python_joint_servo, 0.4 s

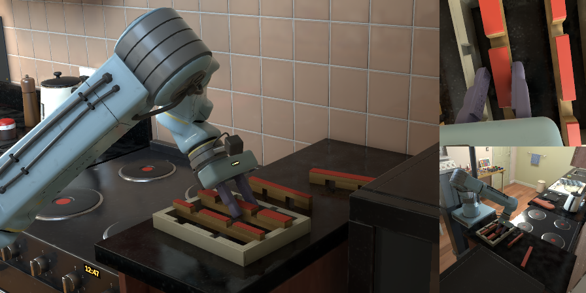R joints 47 49 69 114 -114 111 -69, 509 -134 1019, -3 -63 -78, -100 5 0, 29. Torso joints 549. Camera -260 -825 1471, 69 65 -31, 68 -74 -4
arm.servo_j([0.827, 0.851, 1.196, 1.983, -1.988, 1.933, -1.200])
arm.gripper.move(0.029)
torso.move(0.549)

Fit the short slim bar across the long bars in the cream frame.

arm.servo_j([0.838, 0.821, 1.209, 1.980, -1.964, 1.933, -1.222])
